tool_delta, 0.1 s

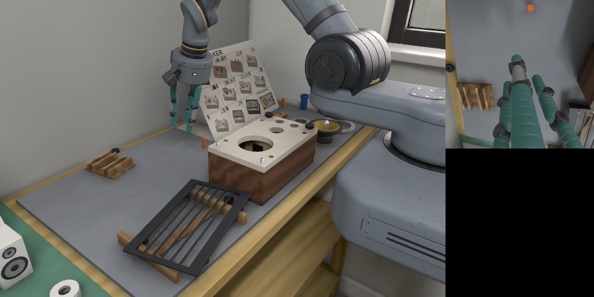R -108 392 902, -18 97 14, 97 15 21, 38. Base. Camera 524, 0 47 89, 100 0 0

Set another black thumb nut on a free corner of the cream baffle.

R496463510504503541500
